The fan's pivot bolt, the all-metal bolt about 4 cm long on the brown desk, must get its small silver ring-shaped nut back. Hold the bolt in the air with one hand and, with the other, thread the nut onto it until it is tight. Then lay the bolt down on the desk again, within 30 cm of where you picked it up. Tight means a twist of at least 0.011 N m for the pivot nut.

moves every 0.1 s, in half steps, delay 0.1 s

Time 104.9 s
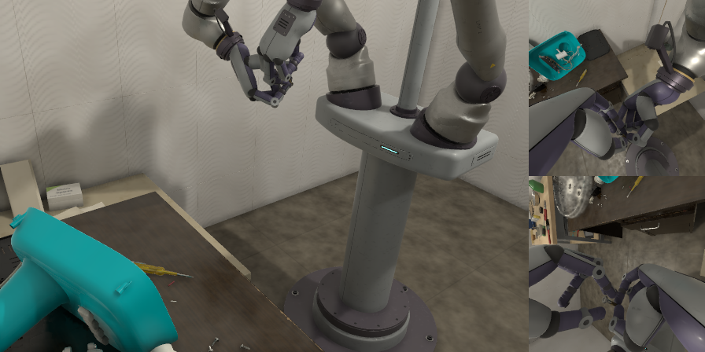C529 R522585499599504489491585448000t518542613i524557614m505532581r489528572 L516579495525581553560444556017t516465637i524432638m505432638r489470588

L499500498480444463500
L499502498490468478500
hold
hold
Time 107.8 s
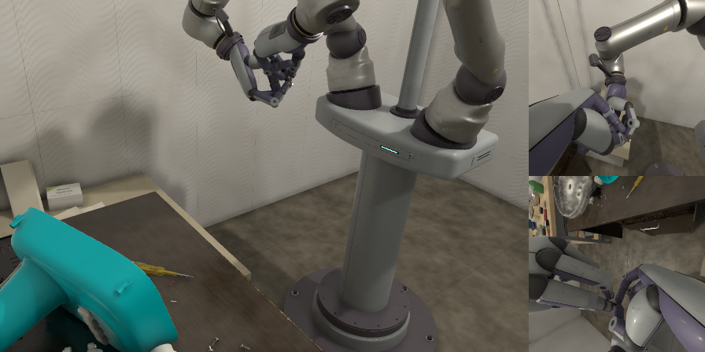C529 R522585499599504488491585448000t518542613i524557614m506532581r489528572 L516578495526582552590500456001t516458636i523441638m506440638r489472573

L502502499514540524500
L500500500507518510500
L500500500i500503499
Lt501496499r500500502
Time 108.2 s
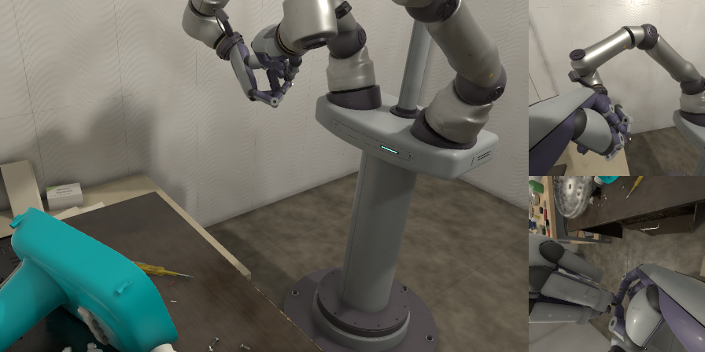C529 R522585499599504488491585448000t518542613i524557614m505532581r489528572 L516579495525581552570522432001t516458636i523441638m505440638r489472572

Lr500500503
Lt501498500i500502500m500501500r500500501
Lt500499500i500501500m500499500r500500498
L500500500499498498500t500501500i500499500r500500498
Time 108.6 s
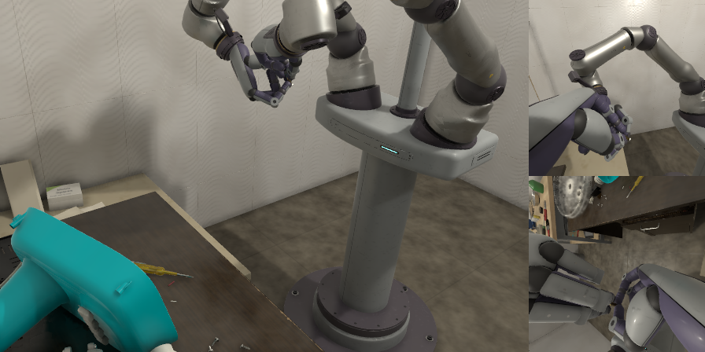C529 R522585499599504488491585448000t518542613i524557614m506532581r489528572 L516579495525581553570522432002t516459637i523441638m506440638r489472575

L500500500498496497500i500498500m500498500
L500500500496486491500t500502500i500497500m500498500
L498500501490470482500t500503500i500497500m500497500
L498498501484450470500t500506500i501492500m500493500r500500506
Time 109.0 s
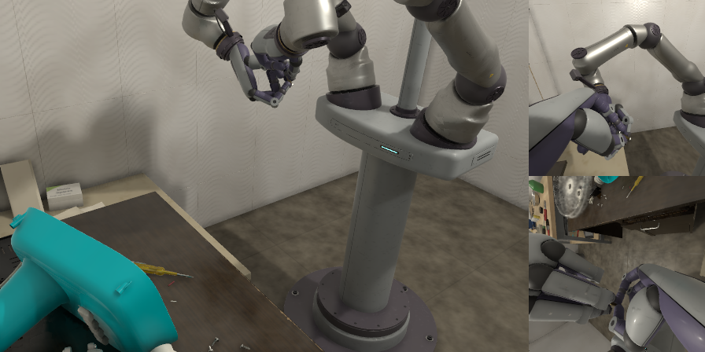C529 R522585499599504488491585448000t518542613i524557614m506532581r489528572 L516579495526581553574519435005t516460637i523439639m505438638r489472573

L498498501479430454500m500495500r500499509
L500498500473418446500t501502500i500495499r500499512
L498498501470414445500i500499499r500498509
L498500501470410445500t501500500r500499506
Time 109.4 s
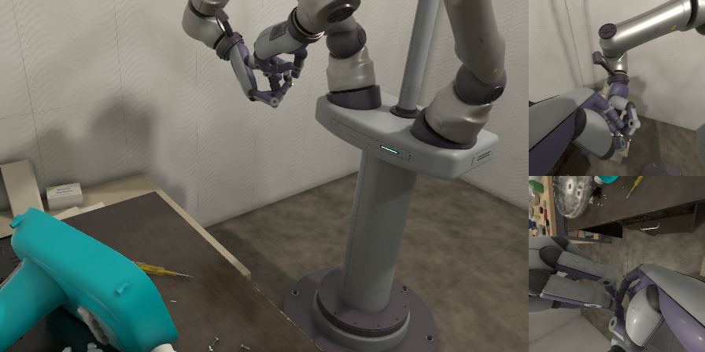C529 R522585499599504489491585448000t518542613i524557614m506532581r489528572 L516579495526581553596484476017t516465637i524431638m506432638r489471581

L497500499471410443500r500499503
L497500499471412443500
L497502499469414444500
L498502501472420449500r500500501
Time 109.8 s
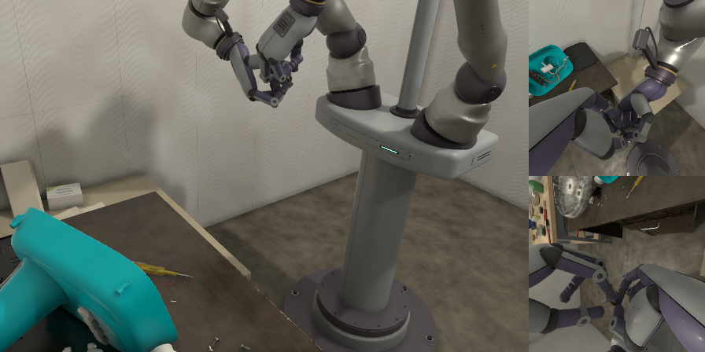C529 R522585499599504489491585448000t518542613i524557614m505532581r489528572 L516579495525581553574448543017t517465637i524432638m506432638r489470587

L497500499477432455500
L499500498484456470500
L500502500493480486500
hold
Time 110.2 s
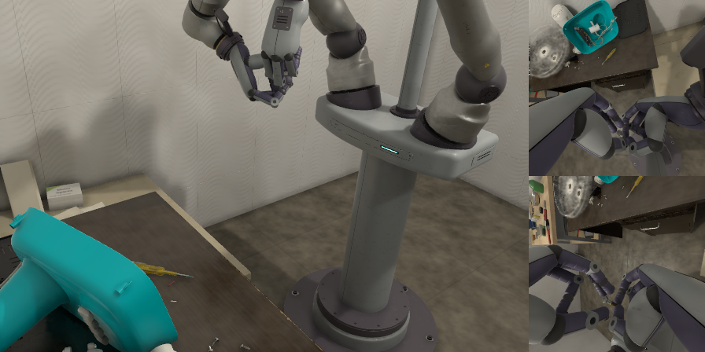C529 R522585499599504488491585448000t518542613i524557614m505532581r489528572 L515579495525582552526443578017t517465637i524432638m506432638r489470588

hold
hold
Lt500495500i500504500m500505500
Rt500502498m500500501
Lt500495500i500504500m500505500
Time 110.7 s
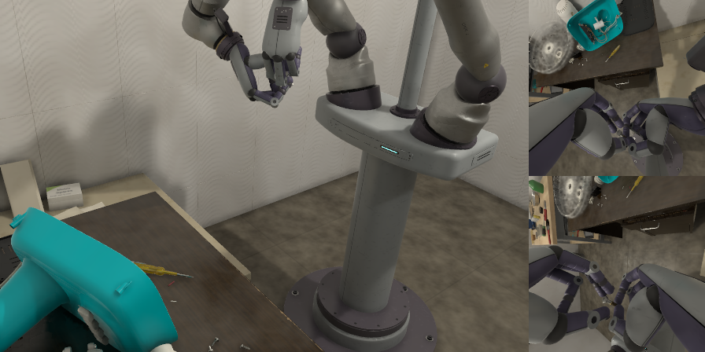C529 R522585499599504488491585448000t518542613i524557614m505532581r489528572 L515579495525582552524443578015t517464637i524432638m506433638r489470588

Lt500495500i500504500m500505500
L500500500501502502500t500495500i500504500m500505500
L500500500503508505500t500495500i500504500m500505500
L500500500508526516500t500498499i500501500m500501499
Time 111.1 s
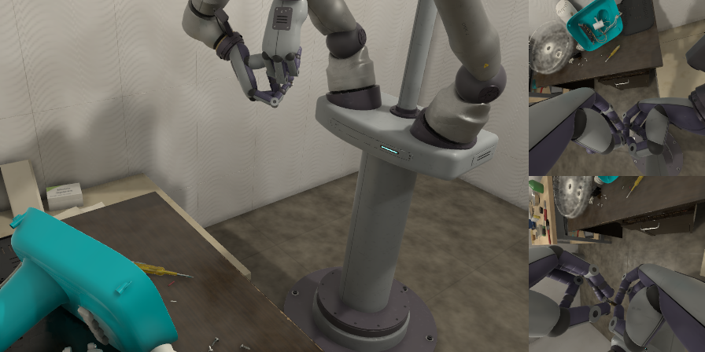C529 R522585499599504488491585448000t518542613i524557615m505532582r489528572 L515579495525582552525443578004t517459637i523437638m505440638r489470588

L500500500515546529500t500494497i500502499m500502498r500500497
Rt500503497i500497498m500500499 L503498501521564541500t500493497r500502495
Rr500500499 L501498502526580552500t500493498i500504499m500503499
Rm500500498 L503498501528588559500r500501495
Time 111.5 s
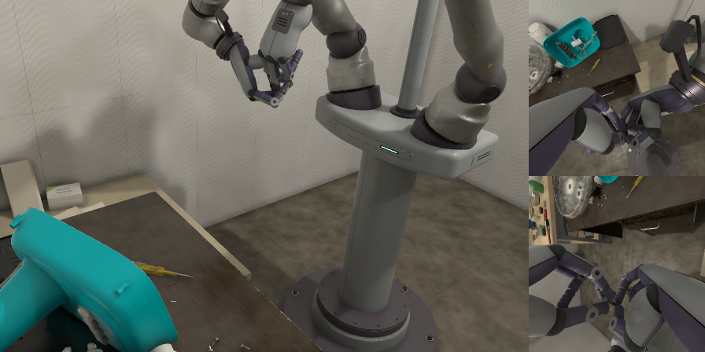C529 R522585499599504488491585448000t518542613i524557614m506532581r489528572 L516579495526581552558443559001t517457636i523438638m505441637r489470586

L502498499528588559500r500501495
Ri500497498m500500498 L502498499528586559500r500501495
L500500500529586557500i500504498r500501495
Rt500504497 L500498500529588557500r500501495
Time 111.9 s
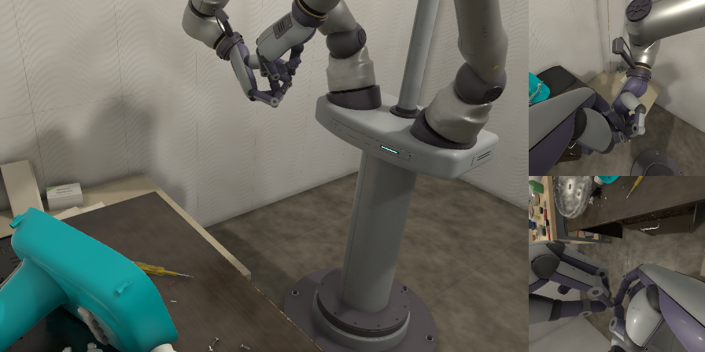C529 R522585499599504488491585448000t517542613i524557614m505532580r489528571 L516579495526582552596472497000t517457637i523438638m506441638r489472580

L500500500528586556500
Ri500496498 L502500499524570546500r500500497
L502500499519552531500
L503500501510528515500
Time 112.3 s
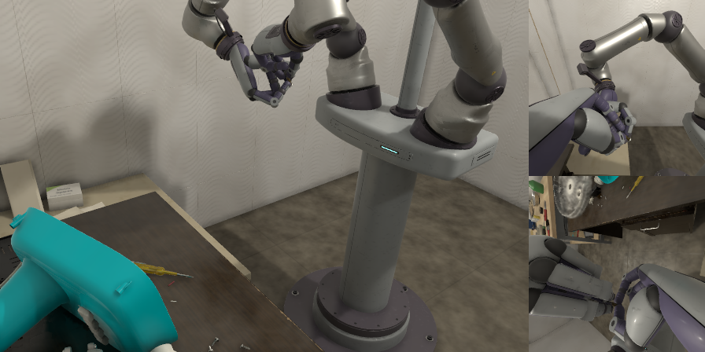C529 R522585499599504488491585448000t517542613i524557614m505532579r489528571 L516578495525582552579514440000t517457637i523439637m506441638r489473575

L501502502505510504500i500503499r500499498
hold
Rt501505497 L500500500
L500498500500500500500
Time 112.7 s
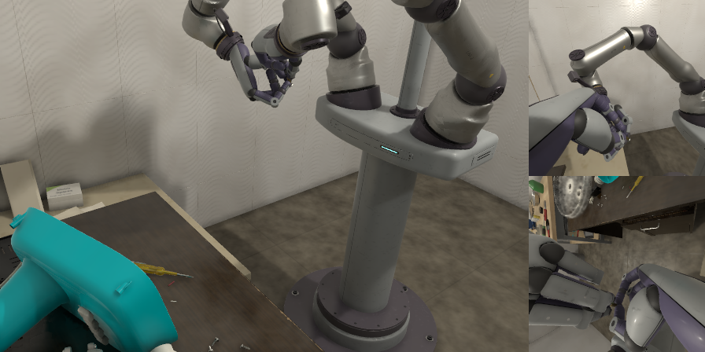C529 R522585499599504488491585448000t517542613i524557614m506532579r489528571 L516579495526581553570522432000t517457637i523439637m505441638r489472572

hold
Rt501505496i500496498 L500500500t500497499i500502499m500502499
Lt500499500i500501500m500500499
L500500500499498498500t500501500i500499500m500499500
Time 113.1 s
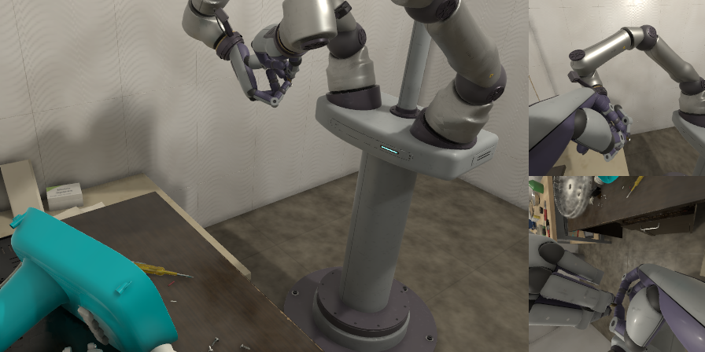C529 R522585499599504488491585448000t517542613i524556614m506532579r489528571 L516578495525581553570522432001t517457637i523438637m505441638r489472572

L500500500498496497500t500502500i500498500m500498500
L500498500496486491500t500502500i500497500m500497500
L500498500492472481500t500503500i500497500m500497500
L498500501483450468500t500506500i501494500m500491500r500500506
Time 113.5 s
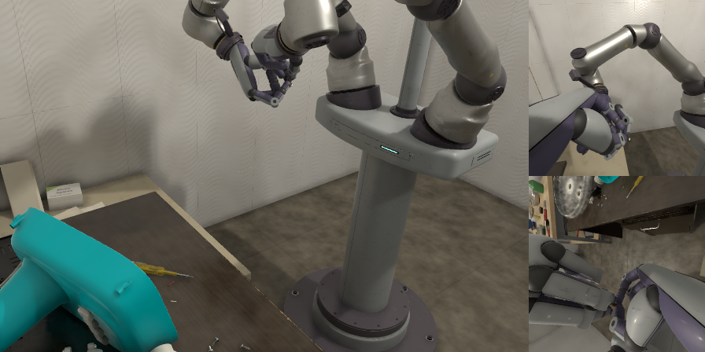C529 R522585499599504488491585448000t517542613i524556614m506532579r489528571 L516579495526581553574519435005t517459637i524436638m506439638r489472572

L498500501477428455500i500496500m500493500r500499510
L500500500473416446500i500498500m500496500r500499512
L499500498472414444500r500498509
L497500499470412445500r500498506
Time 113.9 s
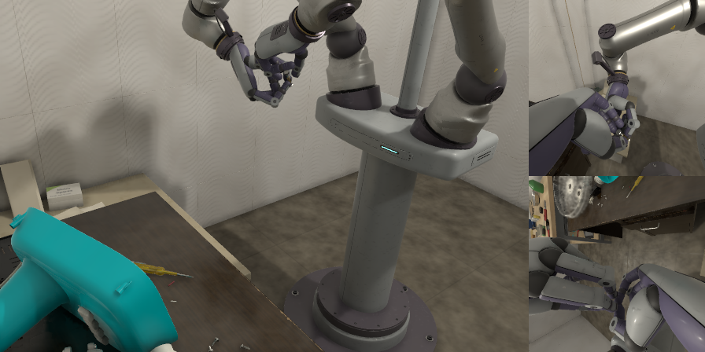C529 R522585499599504489491585448000t517542613i524556614m506532579r489528571 L516579495526581553596484477017t517465637i524431638m506431638r489471581

L497500499470412445500r500499504
L496500501469412444500
L497500499471412443500
L497502499471418447500
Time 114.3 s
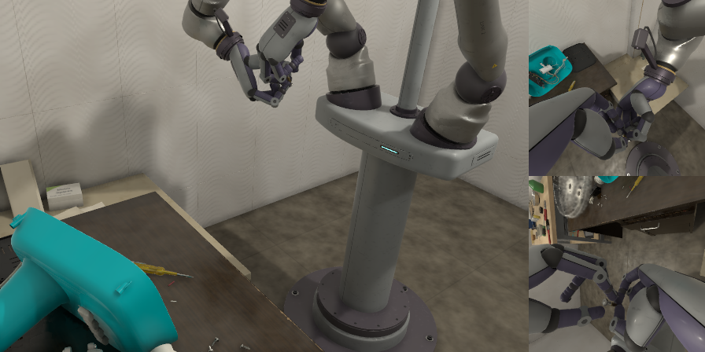C529 R522585499599504489491585448000t517542613i524556614m505532579r489528571 L516579495526581553575449542017t517465637i524432638m505432638r489470588

L499502498475432456500
L498500501484454470500
L500500500493480486500
hold
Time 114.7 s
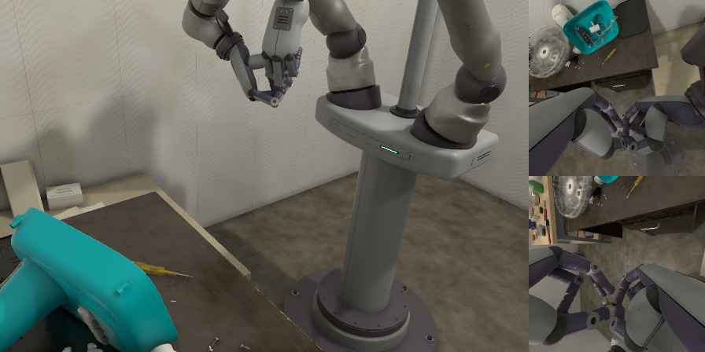C529 R522585499599504488491585448000t517542613i524556614m505532579r489528571 L516579495525582552527443577017t517465637i524432638m505432638r489470588

hold
hold
Lt500495500i500504500m500505500
hold
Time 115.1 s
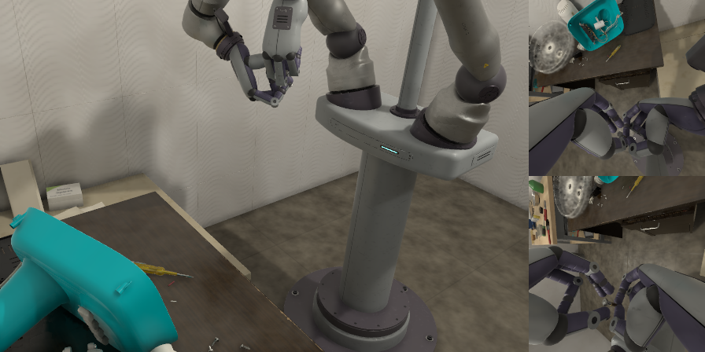C529 R522585499599504488491585448000t517542613i524556614m506532579r489528571 L516579495525582552524443579017t517465637i524432638m505432638r489470588

Lt500495500i500504500m500505500
L500500500501502502500t500499500i500504500m500505500
Ri500497499 Lt500501500i500504500m500505500
Rt501503498i500499500 L500500500503508505500i500504500m500505500
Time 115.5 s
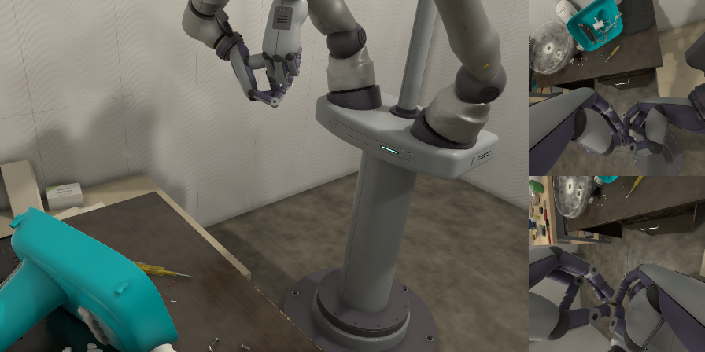C529 R522585499599504488491585448000t517542613i524556614m506532579r489528571 L516579495525582552525443578007t517461637i523437638m506439638r489470588

Rm500500501 L500500500508526516500i500504500m500504500
Rm500500502 L500500500515544529500i500505500
Rt501503497r500500501 L503500501522566543500t500496499i500501500m500501499
L503500501526580552500t500491498i500501499m500502499r500501497
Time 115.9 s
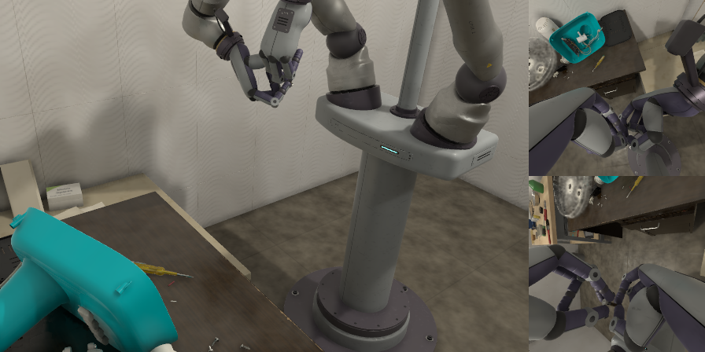C529 R522585499599504488491585448000t517542613i524557614m506532580r489528571 L516579495526581552551443564004t517463637i523441638m505443638r489470588

L502498499527586557500r500502495
L500498500527586557500i500504498m500503498
L502498499529586557500m500504498r500501495
L502498499529588557500i500505498r500501495
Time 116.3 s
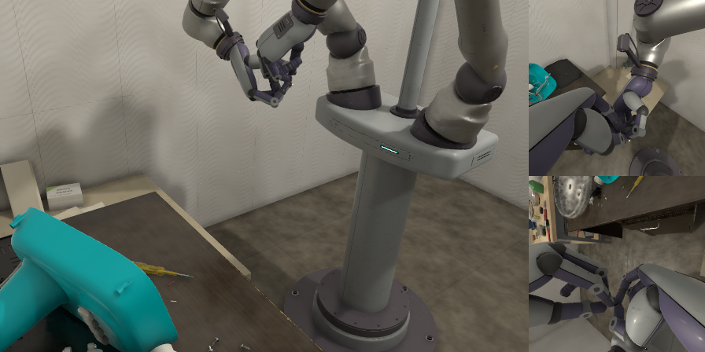C529 R522585499599504488491585448000t518542613i524557614m505532581r489528572 L516579495526581552594466506001t517459637i523440638m505444637r489471583

Ri500498499 L502498499530590559500m500503499r500501495
Rr500500499 L500500500529586557500r500501495
Rm500500499 L502500499524570546500
L502500499518552534500m500502499r500500496
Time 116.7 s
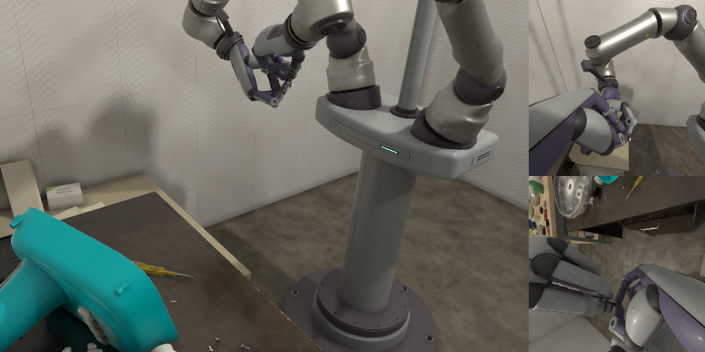C529 R522585499599504488491585448000t518542613i524557614m506532581r489528571 L516579495525582552583510445000t517459637i523440637m505444637r489473577

L502500499511530517500
hold
Lt500496499i500503499m500501499r500499499
Lr500499500
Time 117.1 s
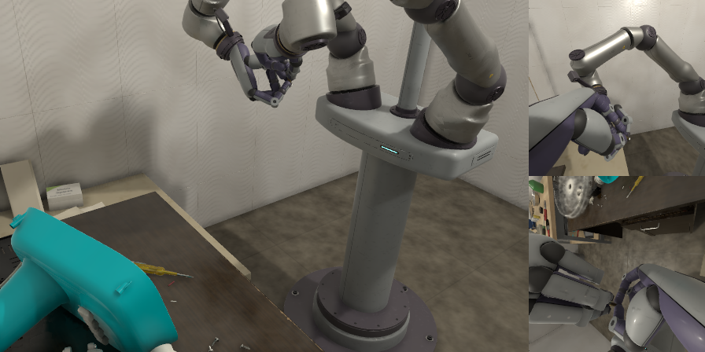C529 R522585499599504489491585448000t518542613i524557614m505532580r489528571 L517579495526581553569523432000t517459637i523440637m506444637r489472574

Rm500500502r500500501 Lt500497499r500499501
Lt500499500i500501500m500501500r500500501
L500500500497498499500t500501500i500499500m500500501r500501500
L500500500497496499500t500501500i500499500m500499500
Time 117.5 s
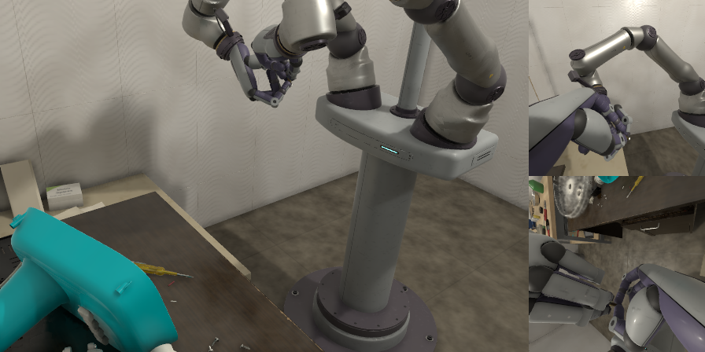C529 R522585499599504489491585448000t518542613i524557614m505532581r489528572 L517579495526581553570522432002t517460637i523440638m505444637r489472575

L500498500498492497500t500502500i500498500m500498500
L500500500495480486500t500502500i500498500m500497500
L498498501488462475500t500505500i501494500m500492500r500500502
Rm500500499r500500499 L498498501480438460500i501493500m500488500r500499508
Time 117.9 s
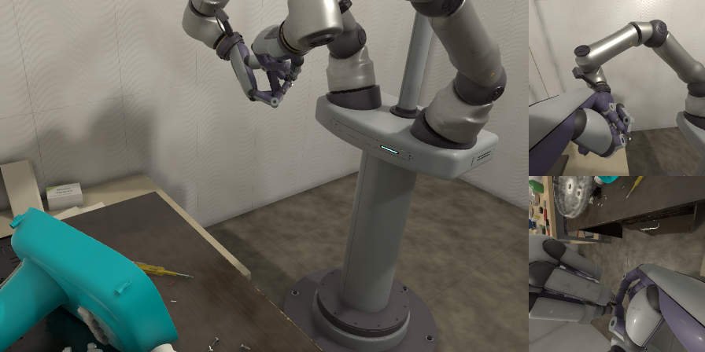C529 R522585499599504489491585448000t517542613i524557614m505532582r489528572 L516579495526581553578514440007t517462637i523437638m505441638r489472574

L498498501475420449500t500502500i500495500r500498510
L500500500472412444500m500496500r500498510
L500500500471412443500r500498506
L497500499470412445500r500499504
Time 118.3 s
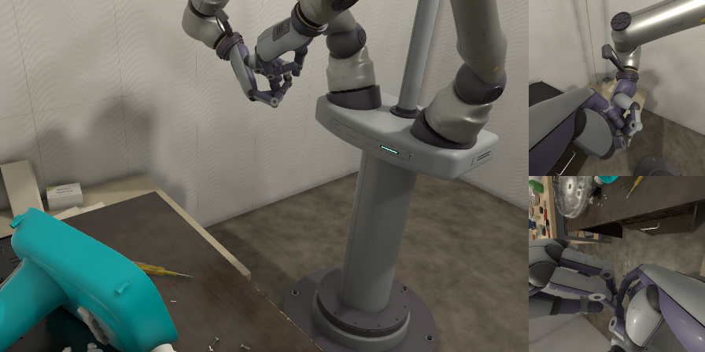C529 R522585499599504489491585448000t518542613i524557614m505532581r489528571 L516579495526581553596473494018t517465637i524431638m506431638r489471585

L496500501470412445500m500501500r500499502
L498500501469412444500
L497502499472416444500
L497500499475426452500
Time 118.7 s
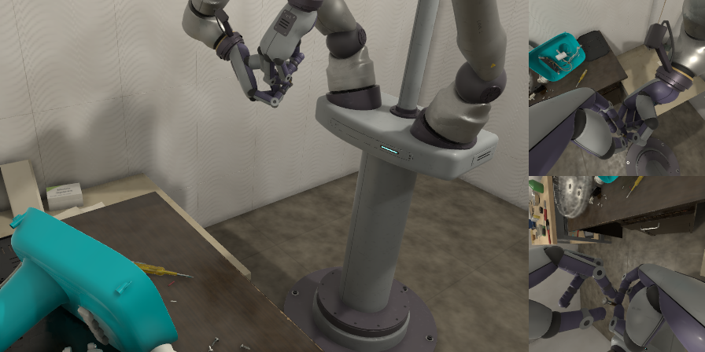C529 R522585499599504489491585448000t518542613i524557614m506532581r489528571 L516579495525581553561444557017t517465637i524431638m505432638r489470588

L499502498480442463500
L500502500487466477500
hold
hold
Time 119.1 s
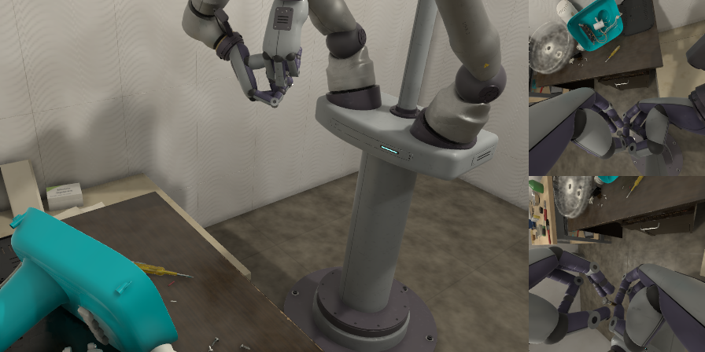C529 R522585499599504488491585448000t518542613i524557614m505532581r489528571 L516579495525582552524443579017t517465637i524431638m505432638r489469588

hold
Lt500494500i500505500m500505500
L500500500502500499500
Lt500494500i500505500m500505500
Lt500494500i500505500m500505500
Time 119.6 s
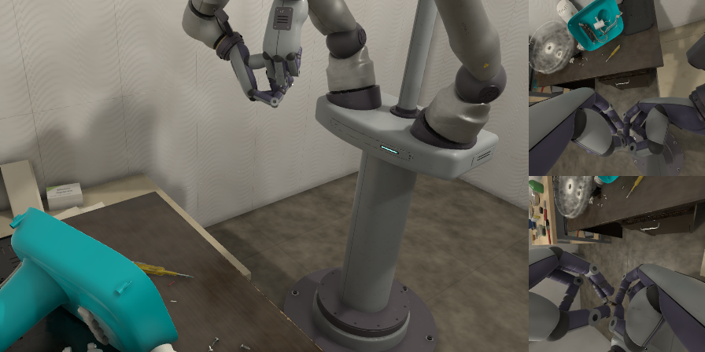C529 R522585499599504488491585448000t518542613i524557614m506532581r489528571 L516579495525582552524443579010t517461637i524435638m505435638r489469588

L500500500501504502500t500494500i500505500m500505500
L500500500502508506500t500499500i500505500m500505500
L500500500507524517500t500496498i500502499m500501499
Rm500500498 L500500500515546529500t500491496i500503498m500501498r500501496
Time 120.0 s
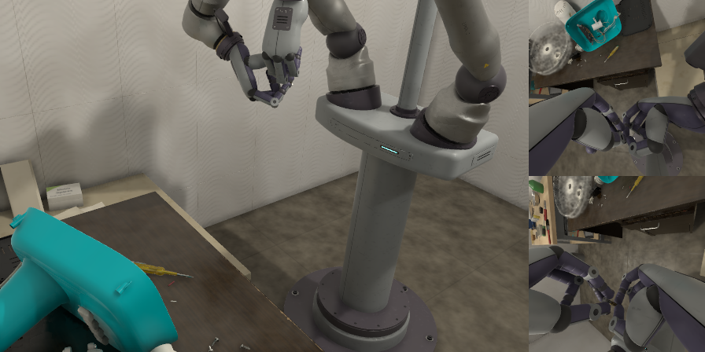C529 R522585499599504488491585448000t518542613i524557614m505532581r489528571 L516579495525582552527443577002t517458638i523439639m506440638r489469588

Rt500504497 L501500502521566541500r500502495
Ri500497499 L501498502526580552500i500504499m500503499r500501495
L502498499528586559500t501494499m500504499r500501495
L502498499528588559500i500505499r500501495
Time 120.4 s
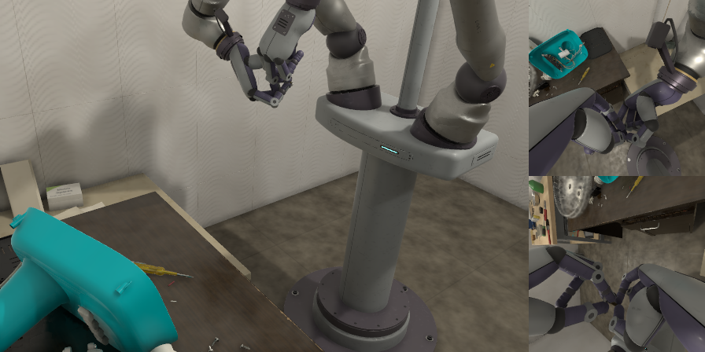C529 R522585499599504488491585448000t517542613i524557614m505532579r489528571 L516579495526581552572447546001t516456636i523438638m506439637r489471583

L502498499529588557500r500501495
Rt501504496 L502500499529588557500t501493498r500501495
L500500500529586557500r500501495
Rt501505496 L500500500528586556500
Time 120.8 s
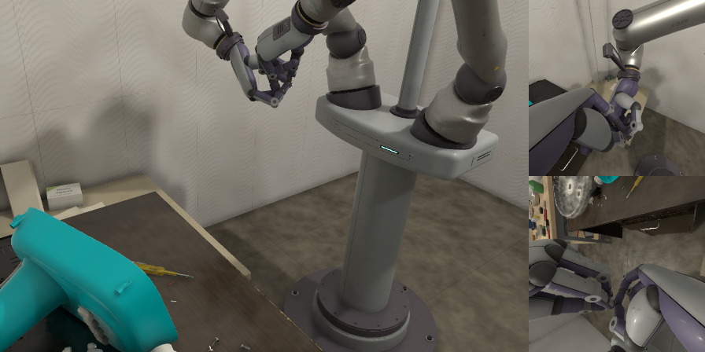C529 R522585499599504488491585448000t517542613i524557614m505532579r489528571 L516579495526581552596482480001t517457637i523439638m506440638r489472577

Ri500496498 L502500499523572545500r500499497
L503500501519552531500
L503500501511528517500
L500500500504510507500
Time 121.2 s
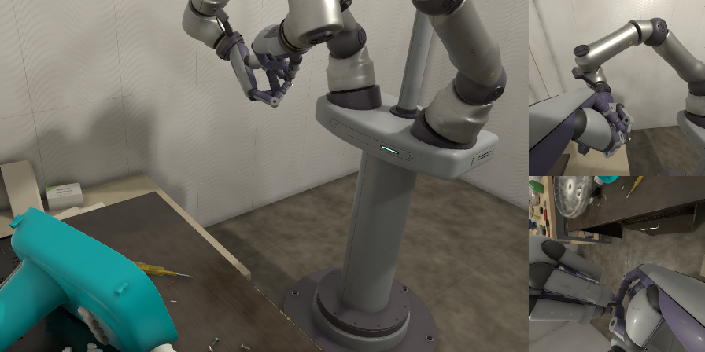C529 R522585499599504488491585448000t517542613i524557614m505532579r489528571 L517579495525582552573519434000t517456637i523439638m506440638r489472573

L500500500t500494498m500502499
Lt500495498r500500502
Lt500496499i500503499m500501499
Lt500499500i500501500m500501500r500500501
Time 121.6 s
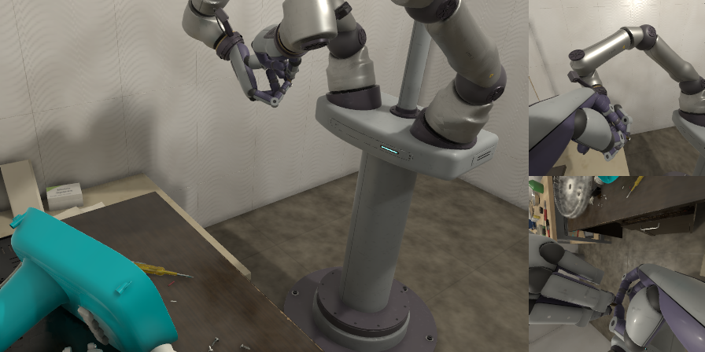C529 R522585499599504488491585448000t517542613i524557614m506532579r489528571 L517579495525581552569523432001t517457637i523439638m506440638r489471573

L500500500501498497500t501500500i500499500m500499500r500500499
Lt500501500i500498500m500499500
L500500500497494495500t500501500i500498500m500498500
L500500500493478486500t500502500i500497500m500497500
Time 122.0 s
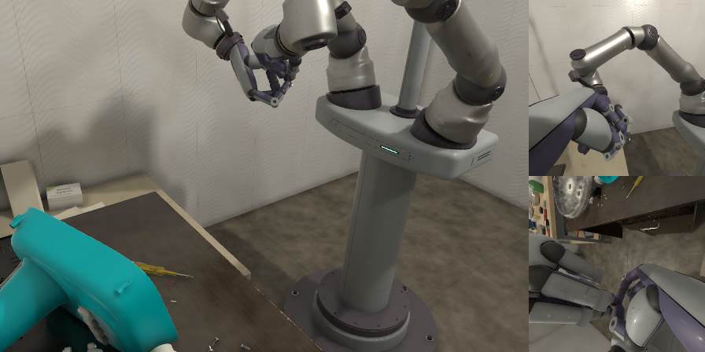C529 R522585499599504488491585448000t517542613i524557614m505532579r489528571 L517579495526581553570522432003t517458637i523437638m506439638r489471574

L499498503488460475500t500506500i501495500m500494500r500500502
L498498501480438460500t500507500i501495500m500493500r500499508
L498500501473422450500m500496500r500499510
L499500498471414447500r500498509
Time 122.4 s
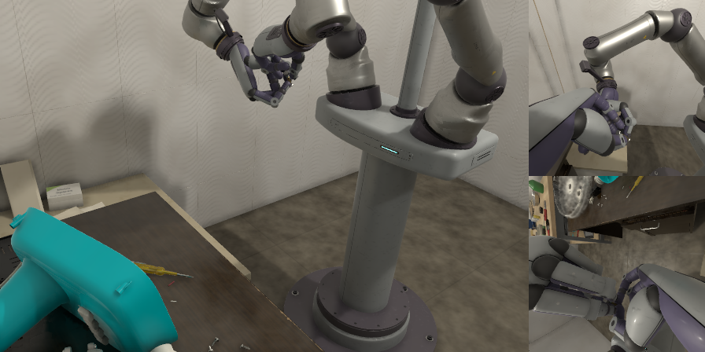C529 R522585499599504488491585448000t517542613i524557614m506532579r489528571 L516579495526581553589501454014t517463637i524433638m505433638r489471576

L499500498470412445500r500499507
L497500499472412444500r500499505
L497498502472412444500t500500499i500501499
L497500499469412444500
